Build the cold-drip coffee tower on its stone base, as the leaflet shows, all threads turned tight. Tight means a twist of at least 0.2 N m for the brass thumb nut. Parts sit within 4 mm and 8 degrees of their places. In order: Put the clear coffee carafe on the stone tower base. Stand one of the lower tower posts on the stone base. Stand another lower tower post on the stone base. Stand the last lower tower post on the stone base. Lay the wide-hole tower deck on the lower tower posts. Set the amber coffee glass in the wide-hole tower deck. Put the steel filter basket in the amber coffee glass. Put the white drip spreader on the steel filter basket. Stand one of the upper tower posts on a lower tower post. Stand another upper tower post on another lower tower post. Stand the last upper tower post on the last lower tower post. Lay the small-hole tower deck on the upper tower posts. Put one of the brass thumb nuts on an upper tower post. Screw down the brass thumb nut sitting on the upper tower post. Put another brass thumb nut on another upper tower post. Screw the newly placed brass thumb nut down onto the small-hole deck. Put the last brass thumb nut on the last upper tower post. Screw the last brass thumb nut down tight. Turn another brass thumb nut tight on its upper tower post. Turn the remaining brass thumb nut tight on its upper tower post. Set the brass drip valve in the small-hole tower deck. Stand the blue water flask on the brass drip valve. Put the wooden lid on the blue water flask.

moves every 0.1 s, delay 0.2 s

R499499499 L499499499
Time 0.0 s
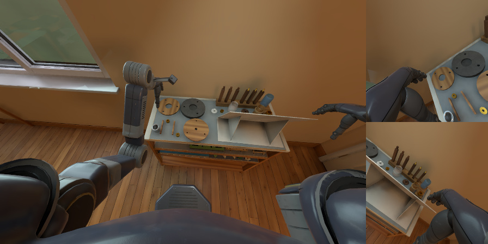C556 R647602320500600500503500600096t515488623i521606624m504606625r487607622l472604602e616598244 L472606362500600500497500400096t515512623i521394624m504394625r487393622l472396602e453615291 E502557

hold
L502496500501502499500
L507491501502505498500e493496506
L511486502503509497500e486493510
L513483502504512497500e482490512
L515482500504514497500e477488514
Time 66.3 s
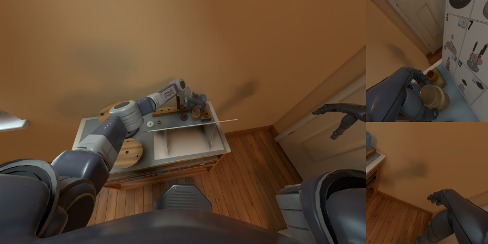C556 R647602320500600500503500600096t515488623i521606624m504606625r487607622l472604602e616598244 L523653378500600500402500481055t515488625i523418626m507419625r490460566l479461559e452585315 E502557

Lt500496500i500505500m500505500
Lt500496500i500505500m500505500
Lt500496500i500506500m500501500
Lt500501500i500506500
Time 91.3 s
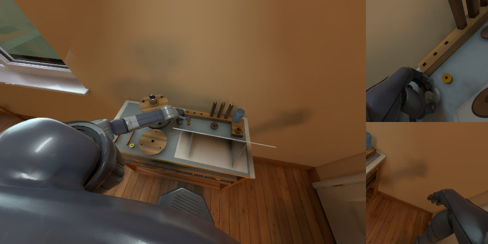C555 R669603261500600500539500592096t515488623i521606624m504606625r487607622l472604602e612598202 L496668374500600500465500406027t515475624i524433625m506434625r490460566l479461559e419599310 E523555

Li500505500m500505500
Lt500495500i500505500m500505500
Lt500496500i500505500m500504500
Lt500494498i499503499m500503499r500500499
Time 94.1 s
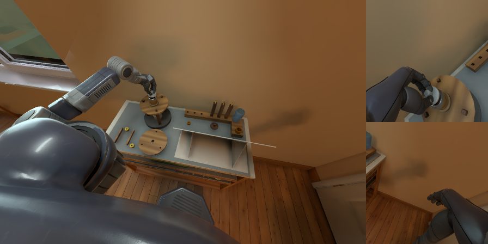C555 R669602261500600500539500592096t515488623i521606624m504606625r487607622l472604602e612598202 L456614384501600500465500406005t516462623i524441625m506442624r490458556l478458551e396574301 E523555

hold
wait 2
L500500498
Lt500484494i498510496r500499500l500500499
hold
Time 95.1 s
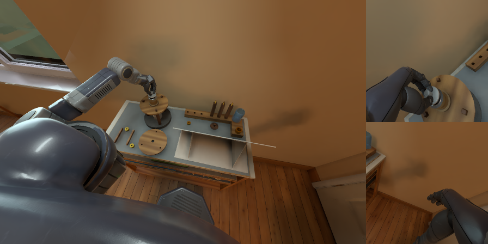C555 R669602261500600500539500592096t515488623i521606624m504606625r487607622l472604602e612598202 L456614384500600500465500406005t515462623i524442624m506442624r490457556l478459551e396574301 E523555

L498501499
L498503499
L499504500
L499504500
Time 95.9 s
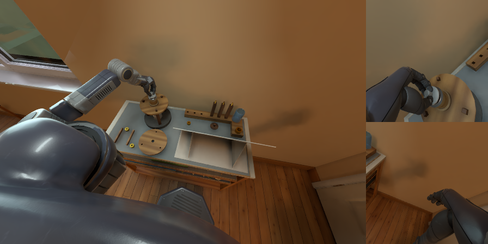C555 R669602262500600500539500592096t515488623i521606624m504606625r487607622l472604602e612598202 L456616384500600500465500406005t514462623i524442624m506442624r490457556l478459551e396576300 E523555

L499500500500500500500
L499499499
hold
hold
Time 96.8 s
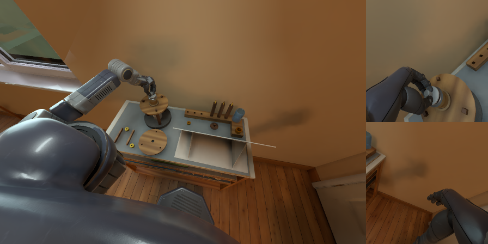C555 R669602261500600500539500592096t515488623i521606624m504606625r487607622l472604602e612598202 L456616384500600500465500406005t514462623i524442624m506443624r490457556l478459551e396576300 E523555

L500503499
L500505499
L499499499
L499499499
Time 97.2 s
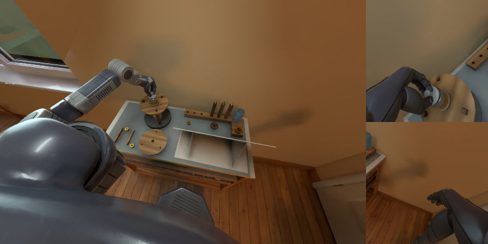C555 R669602262500600500539500592096t515488623i521606624m504606625r487607622l472604602e612598203 L456616385500600500465500406005t515462623i524442624m506443624r490457556l478459551e396576301 E523555

hold
hold
hold
hold
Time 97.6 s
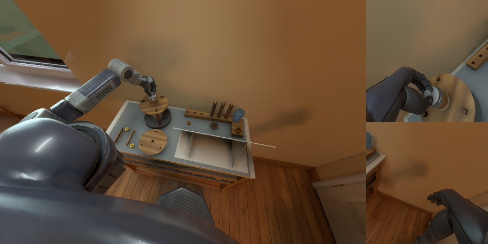C555 R669602262500600500539500592096t515488623i521606624m504606625r487607622l472604602e612598202 L456616384500600499465499406005t515462623i524442624m506443624r490457556l478459551e396576300 E523555

hold
L500501499
hold
L499503499
L499505499
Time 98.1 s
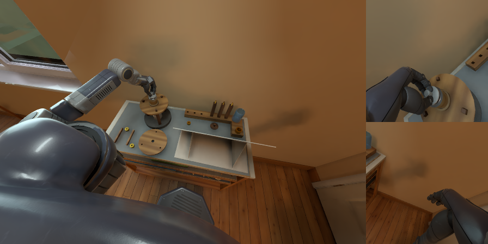C555 R669602261500600500539500592096t515488623i521606624m504606625r487607622l472604602e612598202 L456616384500600499465500406005t515462623i524442624m506443624r490457556l478459551e396576301 E523555

L499500499
hold
hold
hold
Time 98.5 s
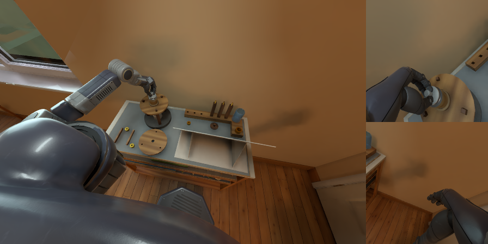C555 R669603262500600500539500592096t515488623i521606624m504606625r487607622l472604602e612598203 L456616384500600499465500406004t515462623i524442624m506443624r490457556l478459551e396576301 E523555

hold
hold
L499500500497500499500
L499500501495500498500
L498500501493500497500
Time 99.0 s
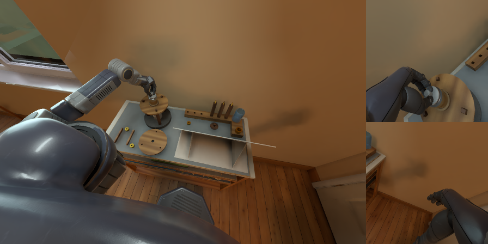C555 R669602262500600500539500592096t515488623i521606624m504606625r487607622l472604602e612598202 L456616384500600499465499406004t515462623i524442624m506443624r490457556l478459551e396576301 E523555

L498500501492500497500
L499501501494500498500i497510497m500506498
L499501500496500499500
L499501499497500499500
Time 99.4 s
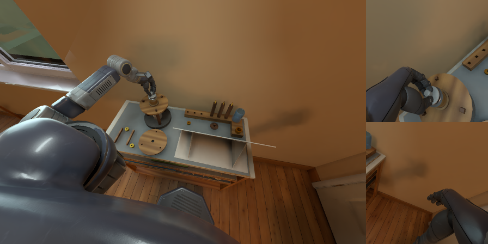C555 R669602262500600500539500592096t515488623i521606624m504606625r487607622l472604602e612598202 L456616385504599489465491407004t515462623i524442624m506443624r490457556l478459551e398574304 E523555

hold
hold
Lt502486495i498509497m501504499
L499502497
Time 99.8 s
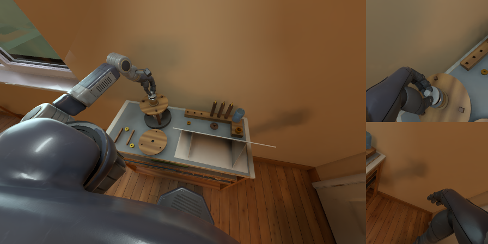C555 R669602261500600500539500592096t515488623i521606624m504606625r487607622l472604602e612598202 L456615385506599486465489407004t515462623i523442624m505443624r490457556l478459551e398574305 E523555

L500503495i498508497
L500505496t501487496m500503499
L499506497t501488496
L499499499500500500500i499507498
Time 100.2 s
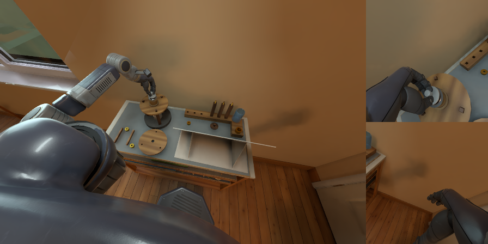C555 R669603262500600500539500592096t515488623i521606624m504606625r487607622l472604602e612598202 L456615384506599486465489407005t516463624i523442624m506444624r490457556l478459551e398574304 E523555

Lm501502500
Li499508497
hold
hold
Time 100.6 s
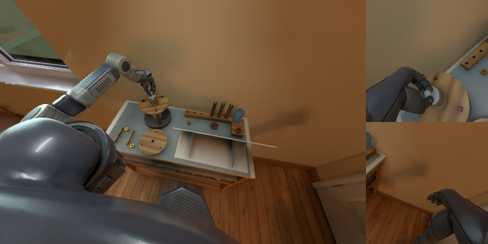C555 R669602261500600500539500592096t515488623i521606624m504606625r487607622l472604602e612598202 L456615384506599486465489407006t515462624i524441625m506443625r490457556l478459551e398574304 E523555

hold
L499496498t501490497i498507498
L499493499t500492497i498506498m500502498
Lt500493498i498505498m500502499
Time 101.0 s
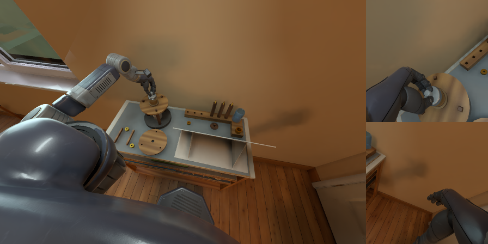C555 R669602261500600500539500592096t515488623i521606624m504606625r487607622l472604602e612598202 L456615384506599486465489407006t515462624i524442625m507443625r490457556l478459551e398574304 E523555

L500498499t500494498i499505498m500501499
Lt501493498i499506498m500502499
Lt501491497i499507498m500503499
Lt501490496m500504498
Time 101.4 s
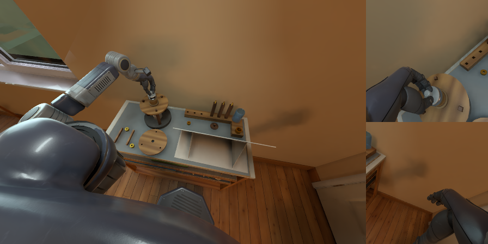C555 R669602261500600500539500592096t515488623i521606624m504606625r487607622l472604602e612598202 L456614384506599486465489407006t515463624i523441625m506442625r490457556l478459551e398574304 E523555

L499500500
L499501501t501490497
L500503501i498508497
L500504500t501487496m500505498
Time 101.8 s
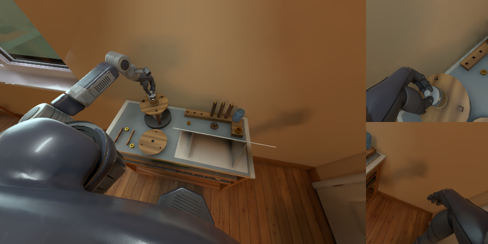C555 R669602261500600500539500592096t515488623i521606624m504606625r487607622l472604602e612598202 L456614384506599486465489407006t515463623i523441625m506442625r490457556l478459551e398574304 E523555

L499503499t501488496
L499502499t501489496m500504498
L499501499t501490497i499506498
L499501499t501491497m500503499
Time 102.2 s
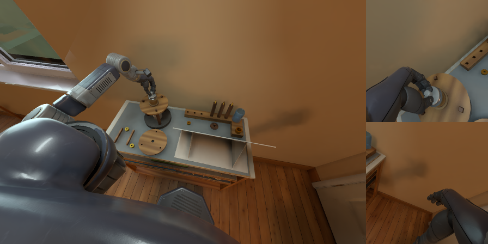C555 R669602261500600500539500592096t515488623i521606624m504606625r487607622l472604602e612598202 L456615384506599486465489407006t515462624i523441625m506442625r490457556l478459551e398575304 E523555

L499502499
L500504499t501492497
L500504499
L499503499t501493498m500502499
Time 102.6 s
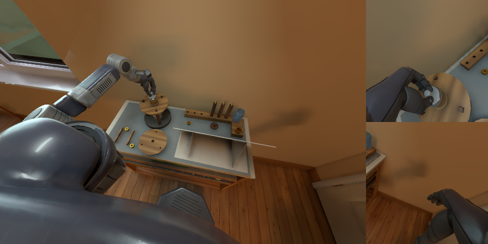C555 R669602261500600500539500592096t515488623i521606624m504606625r487607622l472604602e612598202 L456617384506599486465489407006t515463624i523441625m506442625r490457556l478459551e398575304 E523555

L499503498t501491497
Lt501489496i499506498m500503499
Lt501487496i499506498
Lt501487495
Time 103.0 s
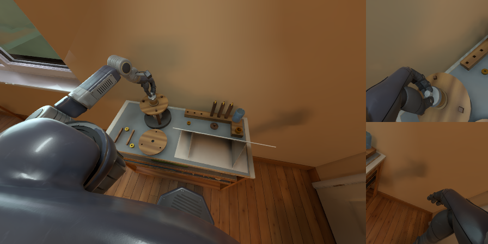C555 R669603262500600500539500592096t515488623i521606624m504606625r487607622l472604602e612598202 L456617385506599487465490407006t515464624i523442624m506443624r490457556l478459551e398576304 E523555

Lt501486495i499507498
L500498498t501487495
L500494498
L500492498t501488496
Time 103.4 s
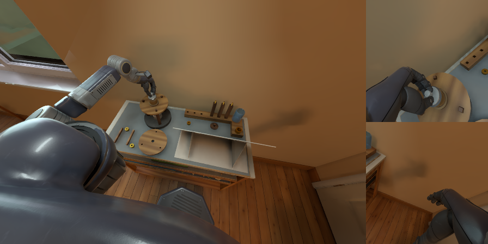C555 R669603262500600500539500592096t515488623i521606624m504606625r487607622l472604602e612598202 L456617384506599487465489407006t515463623i524442625m506443625r490457556l478459551e398576304 E523555

L500491498t500490497
L500493498t500491497i498506497
Lm500503499
Lt501492497i498505498m500502499
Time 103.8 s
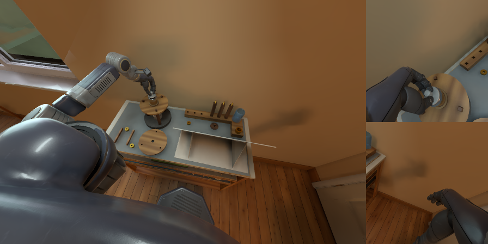C555 R669602261500600500539500592096t515488623i521606624m504606625r487607622l472604602e612598202 L456614384506599486465489407006t515463624i524442625m506443625r490457556l478459551e398574304 E523555

Lt501491497
Lt501489496i499507498m500504498
L498500500t501487496i499508497m500505498
L498501501
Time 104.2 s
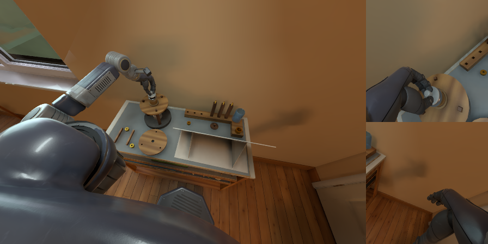C555 R669602261500600500539500592096t515488623i521606624m504606625r487607622l472604602e612598202 L456614384506599486465489407006t515463623i524442625m506442625r490457556l478459551e398574304 E523555

L499503500
L499504499t501488496i498507498
L499503499t501490496i498506498m500504498
L499502499t501491497m500503499
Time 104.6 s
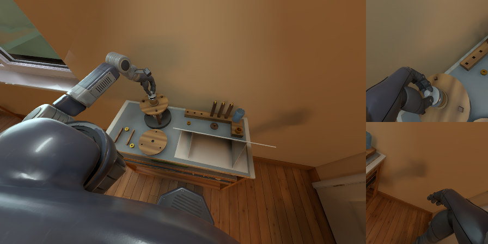C555 R669602261500600500539500592096t515488623i521606624m504606625r487607622l472604602e612598202 L456615384506599486465489407006t515462624i524442625m507442625r490457556l478459551e398575304 E523555

L499502499t501492497i499505498m500502499
L499502499t501493498e499498500
L500503499
L500503499t501492497i499506498m500503499
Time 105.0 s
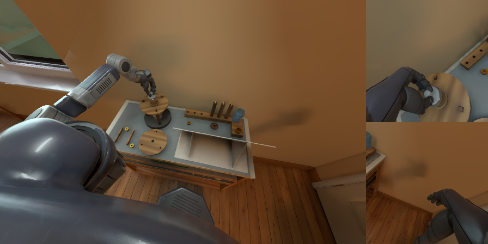C555 R669602261500600500539500592096t515488623i521606624m504606625r487607622l472604602e612598202 L456616384506599486465489407006t515463624i524442625m507442625r490457556l478459551e398575304 E523555

L500503499t501491497
L499504499t501490497
L499499499t501488496i498506498m500503499
hold
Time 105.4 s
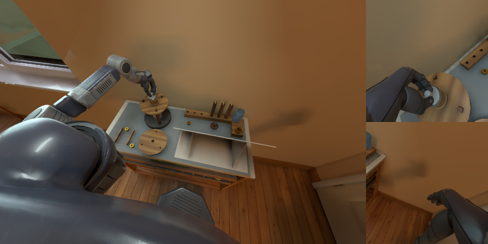C555 R669602262500600500539500592096t515488623i521606624m504606625r487607622l472604602e612598202 L456617384506599487465490407006t515464624i524442624m506443624r490457556l478459551e398575304 E523555

hold
hold
hold
hold
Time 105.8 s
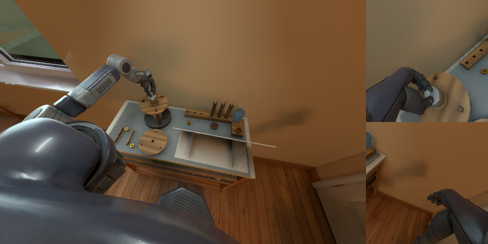C555 R669602261500600500539500592096t515488623i521606624m504606625r487607622l472604602e612598202 L456616384506599486465489407006t515463624i523442625m506443625r490457556l478459551e398575304 E523555

L500496498
L500492497
L500493498t501490497i499506498
hold
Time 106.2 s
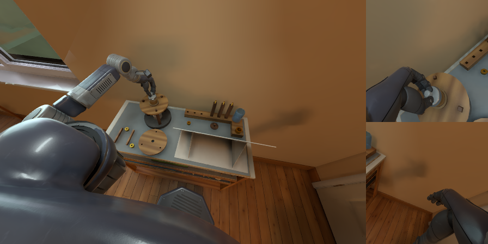C555 R669602261500600500539500592096t515488623i521606624m504606625r487607622l472604602e612598202 L456615384506599486465489407006t515463624i523442625m507442625r490457556l478459551e398575304 E523555

hold
Lt501491497
Lt501492497i499505498m500502499
L499500500
L498500500
L499501500t501491497i499506498m500503499
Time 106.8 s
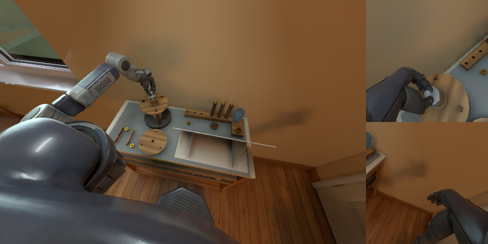C555 R669602261500600500539500592096t515488623i521606624m504606625r487607622l472604602e612598202 L456614384506599486465489407006t515463624i523441625m507442625r490457556l478459551e398574304 E523555

Lt501488496i499507498m499504498
L499501499t501487496m499505498
L499501499
L499501499t501488496
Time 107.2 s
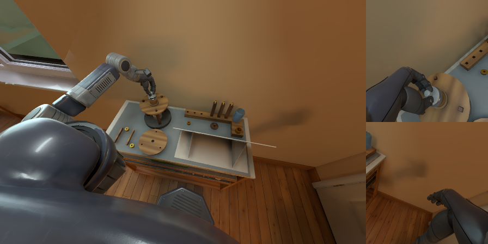C555 R669602261500600500539500592096t515488623i521606624m504606625r487607622l472604602e612598202 L456615384506599486465489407005t515462623i524442625m506443624r490457556l478459551e398575304 E523555

L499501499t501490496m500504498
L499503499t501492497i498506498m501503499
L500504499t501493497i498505498m501502499
L500503499t501493498
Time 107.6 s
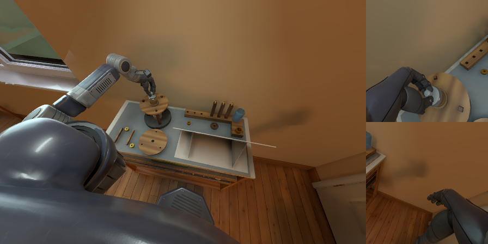C555 R669602261500600500539500592096t515488623i521606624m504606625r487607622l472604602e612598202 L456616384506599486465489407005t515463624i524442625m506443624r490457556l478459551e398575304 E523555

L499503499i499505498
L499503499t501488496i499507498m500503499
Lt501485495m500503499
Li499507498
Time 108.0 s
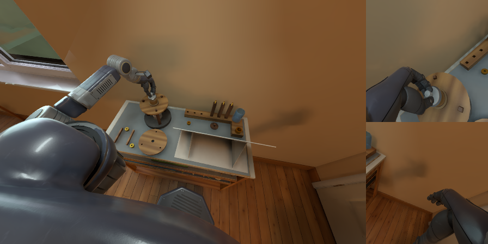C555 R669602262500600500539500592096t515488623i521606624m504606625r487607622l472604602e612598202 L456617384506599487465490407006t515464624i523442624m506443624r490457556l478459551e398576304 E523555

L499500499t501486495i499506498
hold
hold
hold
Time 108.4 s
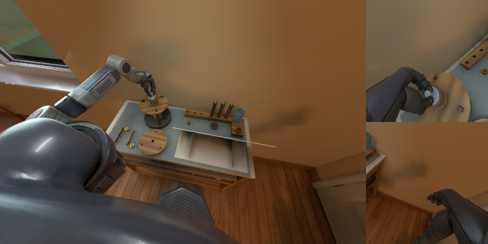C555 R669602262500600500539500592096t515488623i521606624m504606625r487607622l472604602e612598202 L456617384506599487465489407006t515463624i524442625m506443624r490457556l478459551e398576304 E523555

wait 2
L500496498t500488496
L501492497t500489496i499505498m500502499
L501493498t500490497
L500496499t501491497
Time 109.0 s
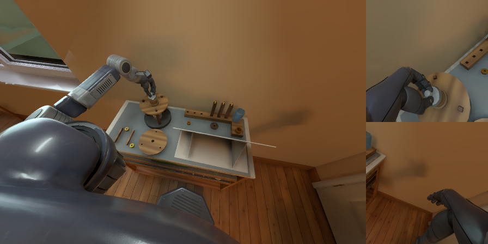C555 R669602261500600500539500592096t515488623i521606624m504606625r487607622l472604602e612598202 L456616384506599486465489407006t515463624i524442625m506443625r490457556l478459551e398575304 E523555

hold
L499499499
L499499499501500500500
L499500498508500502500
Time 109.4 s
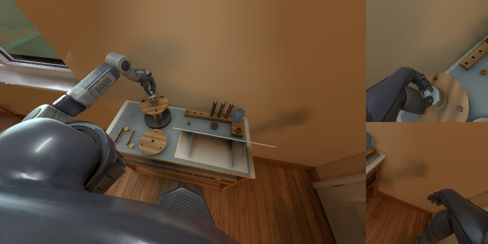C555 R669602261500600500539500592096t515488623i521606624m504606625r487607622l472604602e612598202 L456614384506599486465489407006t515463624i524442625m506442624r490457556l478459551e398575304 E523555

L499500496513500504500
L500499496510500503500
L500499498
L500501499
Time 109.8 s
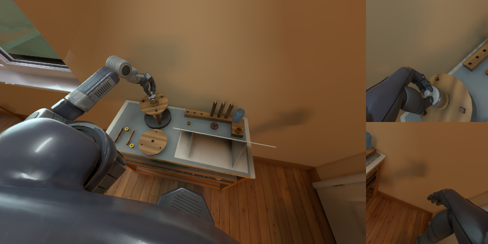C555 R669602261500600500539500592096t515488623i521606624m504606625r487607622l472604602e612598202 L456615383502600498465499406006t515463624i524442625m506442624r490457556l478459551e396577299 E523555

L499502500
L499502500
L500502499
L500502498
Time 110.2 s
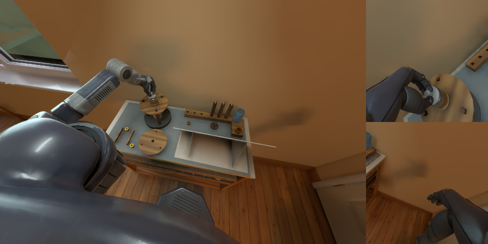C555 R669602261500600500539500592096t515488623i521606624m504606625r487607622l472604602e612598202 L456615383501600500465500406006t515463624i524442625m506442624r490457556l478459551e396578299 E523555

L499502499
L499502499
L499503499
L500503499
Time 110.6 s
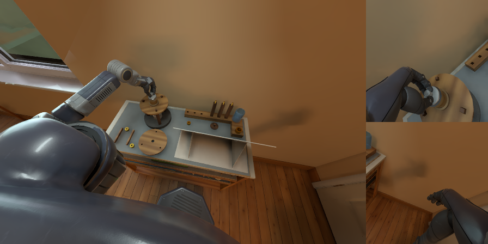C555 R669602261500600500539500592096t515488623i521606624m504606625r487607622l472604602e612598202 L456616383502600500465500406006t515463624i524442625m506442624r490457556l478459551e396579299 E523555

L500502499
Lt502490497i498506498
L499501499
hold
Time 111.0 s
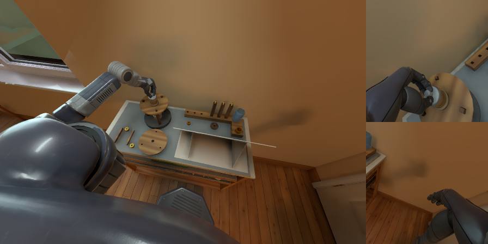C555 R669602261500600500539500592096t515488623i521606624m504606625r487607622l472604602e612598202 L456617383502600500465501406006t515462624i524442625m506442624r490457556l478459551e397579299 E523555

L499500499
hold
hold
hold
